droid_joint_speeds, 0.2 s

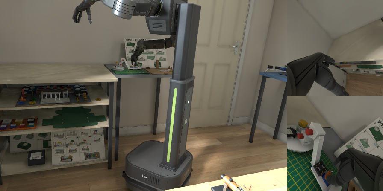R joints 11 46 -39 105 5 -72 74, 465 -305 858, 0 -5 -100, 88 -48 2, 21, tips 13 15 105, 13 61 106, 5 36 62, -9 34 55, -18 33 50. L joints -61 74 80 131 80 -76 26, 380 403 1196, 0 0 -100, -100 0 0, 81, tips 13 10 103, 18 -89 104, 3 -90 105, -11 -90 102, -24 -88 86. Torso joints 847. Base. Camera -635 1472 1205, 46 -84 -29, -86 -50 6

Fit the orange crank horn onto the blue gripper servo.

[0.05, 0.06, -0.02, -0.08, 0.08, 0.19, -0.16, 0.74, -0.002, 0.006, 0.000, 0.000, 0.000, 0.000, 0.000, 0.000, 0.000, 0.000, 0.000, 0.000, 0.000, 0.000, 0.000, 0.00, 0.01, 0.00, 0.00, 0.00, 0.00, 0.00, 0.00, 0.000, 0.000, 0.000, 0.000, 0.000, 0.000, 0.000, 0.000, 0.000, 0.000, 0.000, 0.000, 0.000, 0.000, 0.000, 0.000, 0.000, 0.000, 0.00]
